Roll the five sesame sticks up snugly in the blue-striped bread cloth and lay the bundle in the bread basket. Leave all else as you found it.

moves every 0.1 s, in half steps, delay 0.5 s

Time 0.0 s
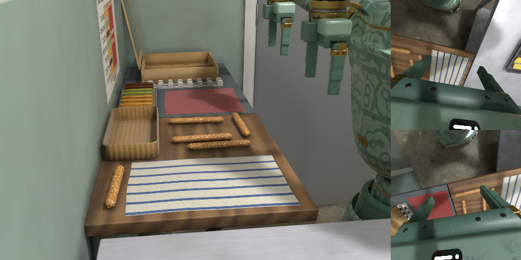C524 R557566533500600501510501400110e562518604 L561563442500600500510500401110e610526392

hold
L502498500 B501500501
B503500503
L500500500 B506500505
R502498500 B509500508
B512501511
B515501514
B517501515
B520501517
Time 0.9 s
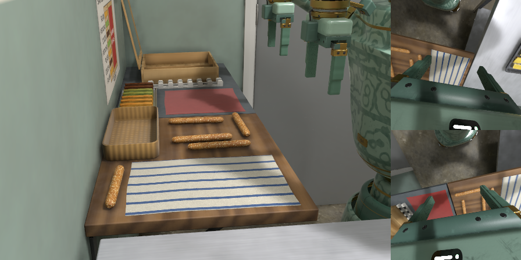C524 R556566532500600501510501401110e561518603 L561563442500600500511500401110e610526391

B522501519
B523501521
R500500500 B524501522
B525502523
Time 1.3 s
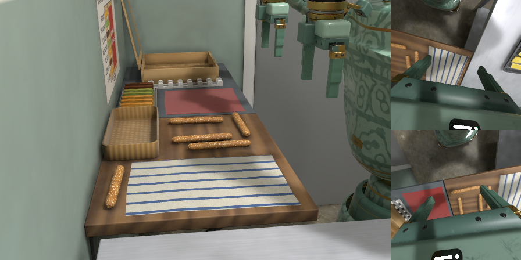C524 R550566528500600501514501401110e554518600 L559564437500600500514500401110e609526389

B525502523
B525501523
B525501523
B525501522
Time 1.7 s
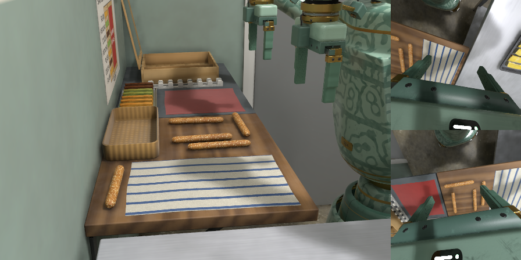C524 R541566520500600501519501402110e541518592 L554564430500600500520500402110e608526385

B524501521
B522501519
L502498502 B520501518
B518501516
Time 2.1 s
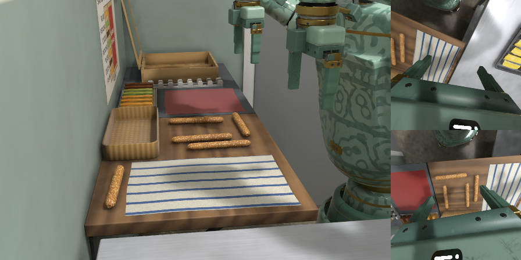C524 R531566511500600501526501403110e526518583 L550564422500600500526500404110e607526381

B515501514
B512501511
B510501509
B507500506
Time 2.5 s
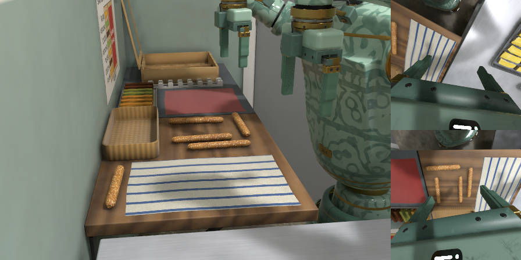C524 R522566502500600501532501405110e513518573 L547564414500600500532500405110e606526376

B504500503
hold
hold
hold
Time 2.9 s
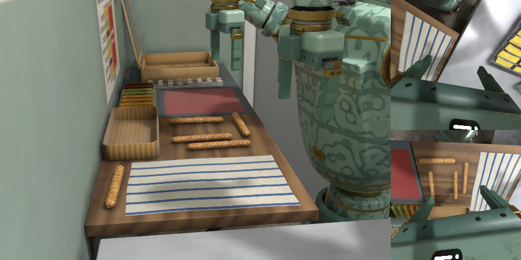C524 R517566495500600501535501406110e504518565 L545564409500600500536500407110e605526373

hold
R500500500 L500500500
R500512500e494512498 L500512500e502502502
R498530500e488532497 L498530500e500512502
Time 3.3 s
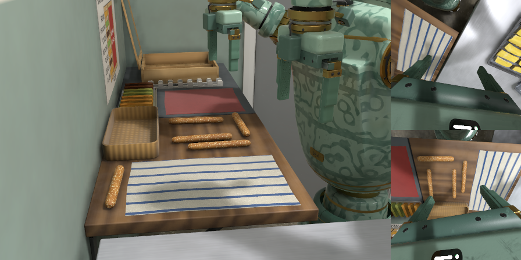C524 R516566494500600501536501407110e502518563 L544563408500600500536500407110e605526372

R498546500500500498500e482548495 L496546500500500498500e500524500
R498550500e480552493 L498550498e502526502
R500544500e480550493 L502544500e508518506
R504532502e484542493 L506532502e512512507
R506514504500500502500e492524496 L506514502500500502500e510508505
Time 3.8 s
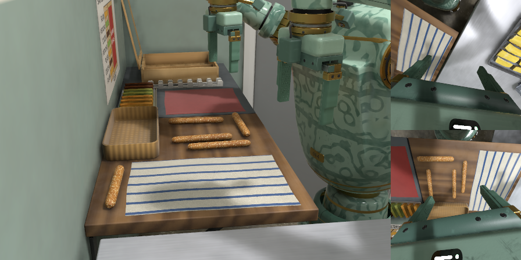C524 R516568494500600501536501407110e502519563 L545565408500600500536500407110e605526372

L504502502
hold
hold
R500502500
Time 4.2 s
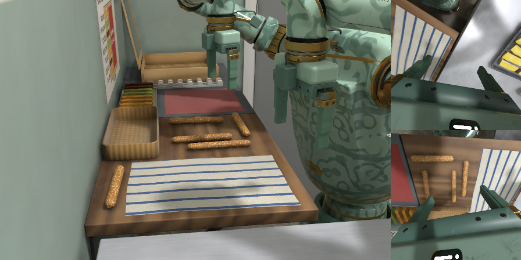C524 R515578494501600501536501407110e497530562 L544576407501600500536500407110e606530372

R500502500500500500460 L500500500500500500460
R496502502500516500460 L499502518500508500460
R490506505500538500460 L496508540500520500460e472502500
R484510505500554500465 L490516571500534500465e444506501
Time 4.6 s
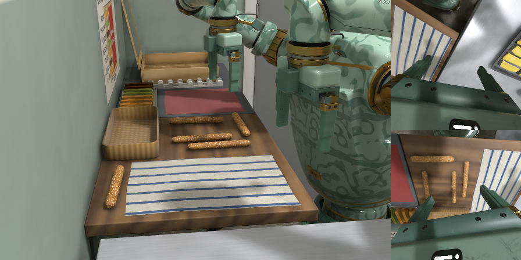C524 R516579494500600501536501407110e496533562 L545576408500600500536500407110e607531373

R482512505500558500500 L487520595500546500500e418510505
R482510505500556500500 L486522609500554500500e405504515
R482510505500556500500 L486524615502556500500
R482510505500558500500 L485526617502556500500
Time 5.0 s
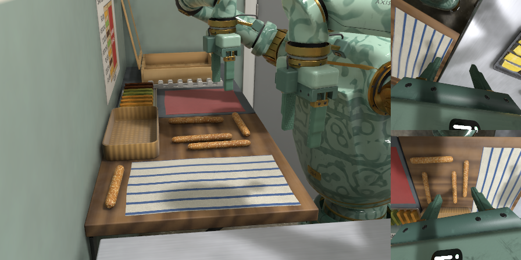C524 R515579494500600501529501404070e496533562 L544577410500600500533500406070e607531373

R484508507498558500500 L485524617502556502500
R484508507498556500500 L487524617502558502500
R484510505500556500500 L487522617502558500500
R482510505500556500500 L484524615502558500500
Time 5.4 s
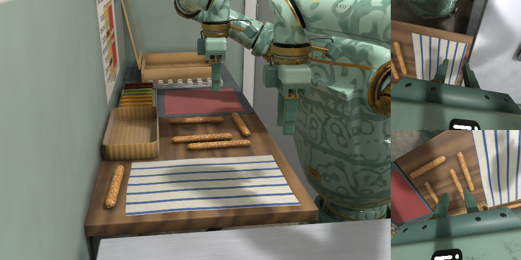C524 R511582495500600501488501401035e495535564 L542581430500600499500499400035e591532375

R482510505500556500500 L484524615504556500500
R484510505500556500500 L485524617504556502500
R484510505500556500500 L485522617502556502500
R484510505500556500500 L485522617502556502500e428536602
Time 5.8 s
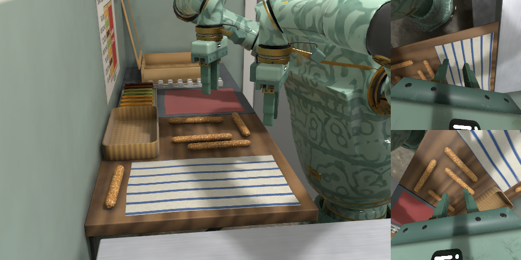C524 R508584496500600500449501414035e494538566 L538587454500600499460499408035e570529386

R484510505500558500500 L485524617502556502500e436544604
R484510505500556500500 L484524615502556502500e448546609
R484508505500554502500 L484524613502556502500e462540606
R488504505500538502500 L487518597500546502500e477528593
